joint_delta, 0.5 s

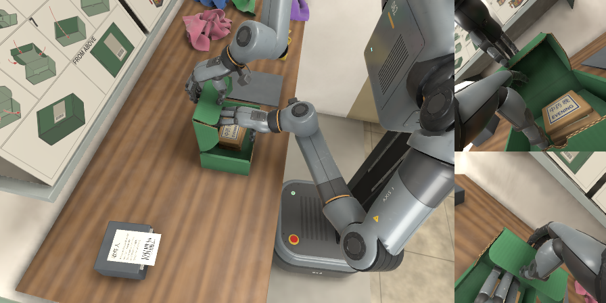R joints 112 42 -118 121 53 -60 122, 534 11 217, 3 0 -100, 100 -8 3, 47, tips 16 15 124, 26 78 124, 6 78 125, -15 78 121. L joints 13 38 -70 117 -42 -69 87, 459 20 106, 49 -5 -87, -87 7 -49, 96, tips 17 23 118, 30 -117 117, 6 -121 116, -19 -113 117. Torso joints 696. Base. Camera 424 581 808, 5 -56 -83, -99 -11 2

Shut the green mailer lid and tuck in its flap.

R499500500499500500499496t501503500i500500500m500500500r500500500 L500500501501501500499498t500491503i498521507m500523508r502524504 B500500500
